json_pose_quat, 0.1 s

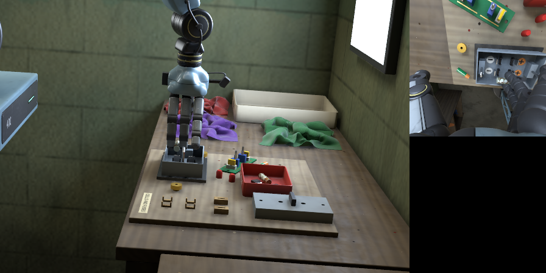R 511 412 891, 1 8 -100, -7 -99 -8, 152, tips 0 -113 163, 30 126 155, 0 73 179, -30 73 179. Camera 444 -1261 1326, 7 96 -26, 100 -5 7
{"arm": {"position": [0.511, 0.412, 0.891], "rotation": [0.039, -0.999, 0.036, -0.004], "gripper": 0.152, "thumb": [0.000, -0.113, 0.163], "index": [0.030, 0.126, 0.155], "middle": [0.000, 0.073, 0.179], "ring": [-0.030, 0.073, 0.179]}}

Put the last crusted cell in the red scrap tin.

{"arm": {"position": [0.511, 0.412, 0.896], "rotation": [0.038, -0.999, 0.037, -0.004], "thumb": [0.000, -0.113, 0.164]}}
